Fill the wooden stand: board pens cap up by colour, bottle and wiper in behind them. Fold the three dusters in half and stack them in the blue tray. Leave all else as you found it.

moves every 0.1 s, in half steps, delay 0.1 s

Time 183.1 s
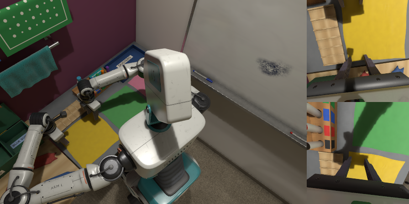C558 R437757382496600497576501435050e507682413 L404757345504600506576500435050e404689267

R549502462497504499500 L546502461500506500500
R547504463499504498500 L545504463499506498500
R538508470499504498500 L538508470
R528514477 L529514478502502499500
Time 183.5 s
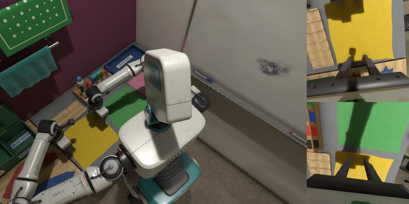C558 R447757373495600496574501433050e511679417 L413757336504600505574501433050e408690258

R519516485 L519516485
R512514489 L510514490499500498500
R507510496500500500500 L505510497
R503504498 L502504499
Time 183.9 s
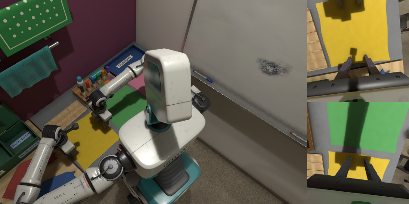C558 R451760370496600496573500432050e512680418 L417760333505600506573500432050e410691254

hold
hold
L500502500
R500506500 L500508500
R500510500 L500512500
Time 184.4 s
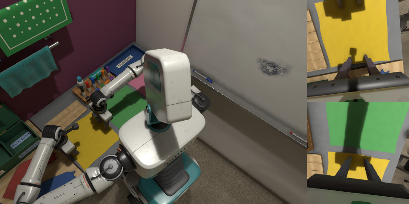C558 R451761370496600496573500432050e512680418 L417761333505600506573500432050e410691254

L501510502
hold
R500506500 L500508500
L500506500
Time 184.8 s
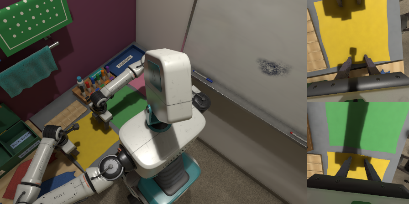C558 R451761370496600496573501432050e512680418 L417761333505600505573500432050e410691255

hold
L500504500
hold
hold
R500506500500500500490 L500504500500500500490
R500506500500500500490 L500506500500500500490
R500506500500500500490 L500506500500500500490
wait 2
R498508501500500500495 L500504500500500500495
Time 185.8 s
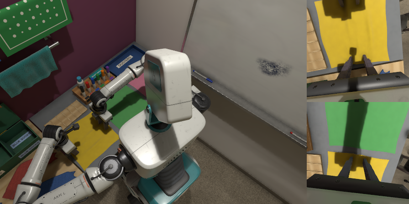C558 R451761370496600496573500432041e512680418 L417761333505600505574500432041e410691255

hold
R498506501
L498506501
hold
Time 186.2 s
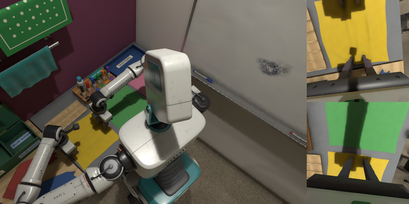C558 R451761370496600496573500432037e512680418 L417761333505600505574500432037e410691255

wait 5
R500508500
L500504500
hold
hold
R498508501500500500490 L498506501502500499490
R498506501500500500490 L498506501502500499490
R500506500500500500490 L498506501500500500490
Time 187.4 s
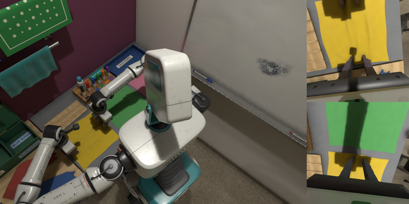C558 R451761370496600496573500432037e512680418 L417761333505600505574500432037e410691255

hold
R498508501500500500496 L500506500500502500497
hold
hold
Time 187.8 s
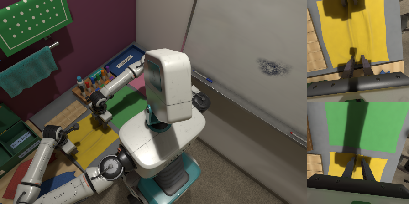C558 R451761370496600496573500432028e512680418 L417761333505600506573500432027e410691255

R500506500
hold
hold
hold
hold
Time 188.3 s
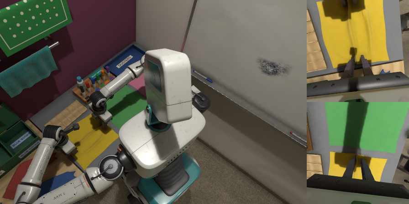C558 R451761370496600496573500432024e512680418 L417761333505600506573501432025e410691255

R500508500
L500508500
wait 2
R500506500500500500490 L500508500500500500490
L500506500500500500490
L500506500500500500490
R500508500
L499506498499500498497
R501506502500500500497
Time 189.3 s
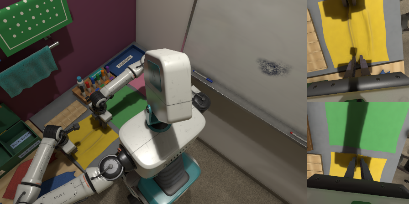C558 R451761370496600496573500432015e512680418 L417761334504600506573501432016e410691255

hold
L501508497
R501508502 L501508497500500500500
hold
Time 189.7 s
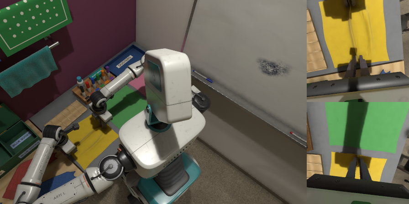C558 R451761370496600496573500432013e512680418 L417761334505600506573501432014e410691255

hold
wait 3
R501508502501500502500 L501506497500500500500
R501508502502500503500 L501508497501500502500
R501508502505500504500 L501508497503500505500
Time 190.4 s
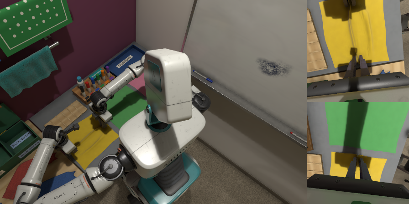C558 R451761370496600496573501432014e512680418 L417761334504600506573501432014e410691254

R501508502505500504500 L501508497503500505500
R499508503505498504500 L499508498502500503500
R498502501499500498500 L500502500499500498500
hold
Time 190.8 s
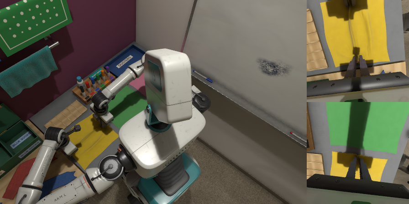C558 R451761370492600499573505432013e512679418 L417761334501600509573506432013e411692252

R500502500 L498502501
hold
hold
R500502500500500500494 L500502500501500502493
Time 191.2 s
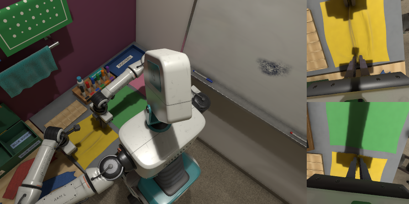C558 R451761370494600498573503432013e512679418 L417761334502600508574504432013e411692253

R500504500500500500494 L500504500501500502493
R500506500500500500494 L498504501500500500493
hold
R498506501 L500506500
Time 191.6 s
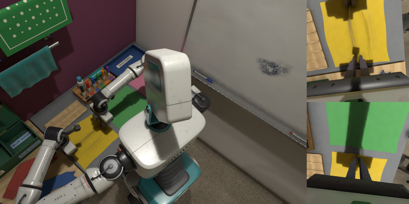C558 R451761370494600498573503432006e512679418 L417761334502600508574504432013e411692253

L500506500
R497508502
hold
R497506502
L500508500
hold
hold
L500506500
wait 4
L500508500
hold
L500506500
hold
hold
hold
L500508500
hold
hold
L500506500
hold
hold
hold
L500508500
hold
L500506500
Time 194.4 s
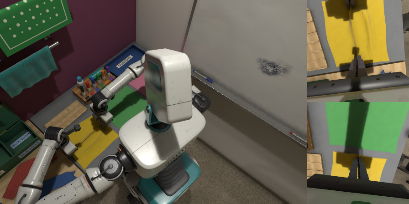C558 R451761370494600498573503432004e512679418 L417761334502600508574505432004e411692253

hold
hold
L500508500
hold
L500506500
hold
hold
L500508500
hold
L500506500
hold
hold
L500508500
hold
hold
L500506500
hold
hold
hold
L500508500
hold
hold
L500506500
hold
hold
hold
hold
hold
R497506502501500502497 L500506500500500500497
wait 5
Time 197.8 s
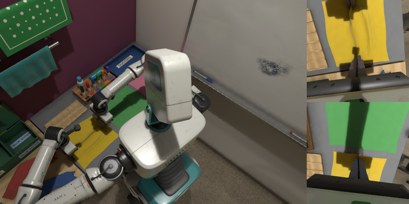C558 R451761370494600498573503432003e512679418 L417761334501600508574505432002e411692253

hold
R497498502 L500500500
R498490501 L500492500
R500480500 L502480499
R500470500 L502470499499500498500
R500464500 L502464499
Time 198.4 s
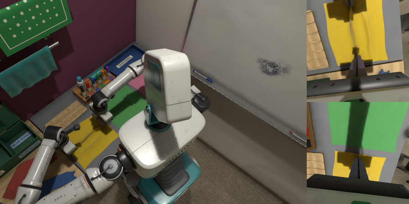C558 R451758370493600498573504432003e512678418 L418758333502600508574504432002e411691253

R501458502 L501458502
R501454502503500501500 L502454503
R501456504 L501454504
R501456504 L499456506501502502500
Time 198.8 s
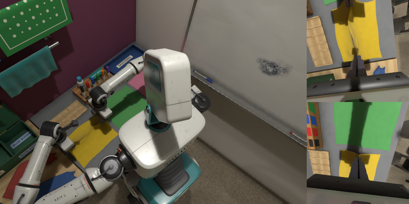C558 R451748370493600499573505432003e514673418 L418748334502600508574504432002e410690254

R500456507503502501500 L498456508503502501500
R500454510 L498456508
R500456507 L498456508501500502500
R500456507503502501500 L498456511
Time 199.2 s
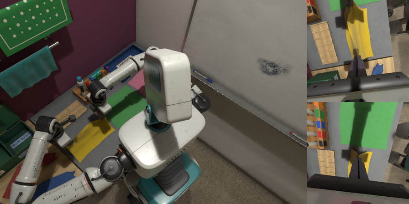C558 R451740371492600501573506431003e515668418 L417740335502600509573505432002e409689256

R500456507 L500456510503502501500
R500454507 L498456508
R498456508503500501500 L497456509503500501500
R500462507504502502500 L498462508501500502500
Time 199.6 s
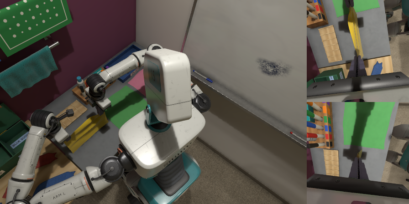C558 R451728373492600502572507431003e517664417 L417728338501599511572507431002e408686259

R501470504 L497470507
R501478504 L499478506
R499484506 L499484503501500502500
R499490503 L499492503
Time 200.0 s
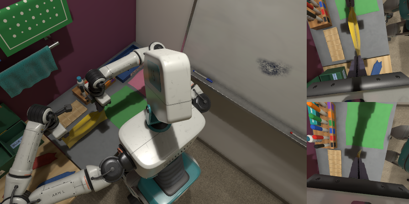C558 R451722374491600504571509430003e518660416 L417722339501599512572508431002e406684262

L500498500
L500500500
hold
hold
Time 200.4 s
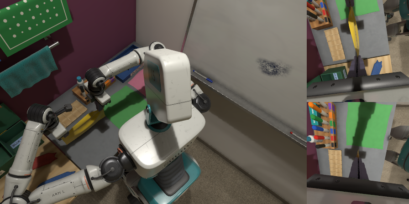C558 R451721375491600504571509430003e518660416 L417721339500599512572509431002e406684263

hold
hold
hold
hold
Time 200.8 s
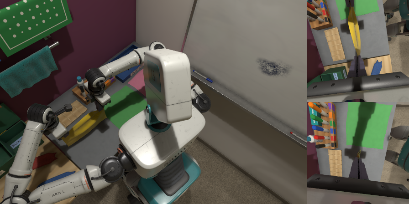C558 R451721375491600504571509430003e518660416 L417721339500599512572509431002e406684263

hold
hold
hold
hold
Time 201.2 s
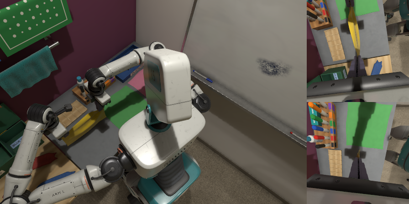C558 R451721375491600504571509430003e518660416 L417721339500599512572509431002e406684263

hold
hold
hold
hold
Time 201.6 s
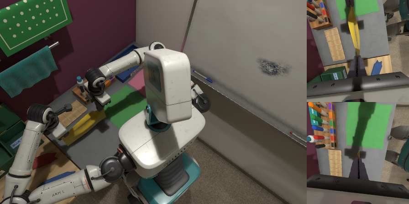C558 R451721375491600504571509430003e518660416 L417721339500599512572509431002e406684263

hold
hold
hold
hold
B500500499
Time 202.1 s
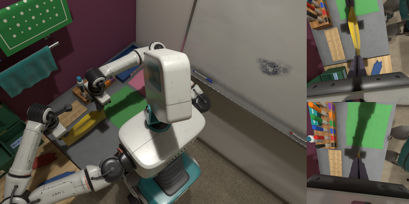C558 R451721375491600504571509430003e518660416 L417721339500599512572509431002e406684263

B501500489
B502500472
L499500503500502500500 B504500455
R501500502 B505500447
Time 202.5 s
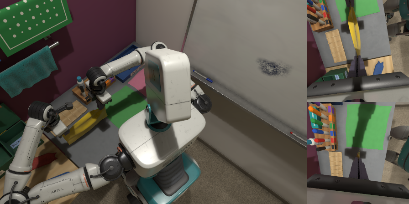C558 R452721377491600504570509429003e521660417 L417721342500599513571509430002e404684268

L501500502 B505500447
B503500456
B502500473
L499500498
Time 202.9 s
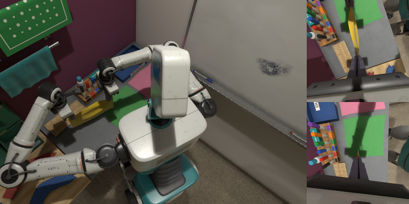C558 R462721391492600505556509418003e535660419 L421721363502599512557508418002e396684290

hold
L499500498
R500500500
hold
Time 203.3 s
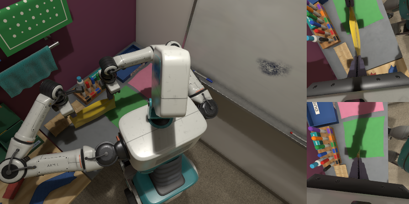C558 R462721392492600505555509417003e536660419 L421721365503599512556509418002e395684292

hold
hold
hold
hold
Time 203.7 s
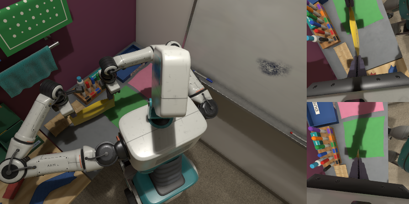C558 R462721392492600505555509417003e536660419 L421721365503599512556509418002e395684292

hold
hold
hold
hold
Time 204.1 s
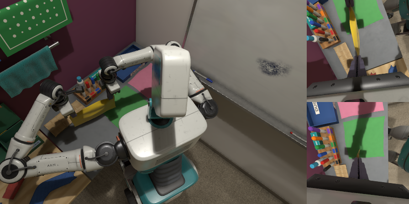C558 R462721392492600505555509417003e536660419 L421721365503599512556509418002e395684292

hold
hold
hold
hold
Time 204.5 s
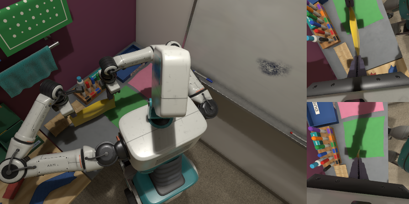C558 R462721392492600505555509417003e536660419 L421721365503599512556509418002e395684292

R501500502 L501500502
R507500510 L508500509502498499500
R512500521503498501500 L515500519503498501500
R520500533504496499500 L523498528504496502500
R526500543504496499500 L530498538506496501500
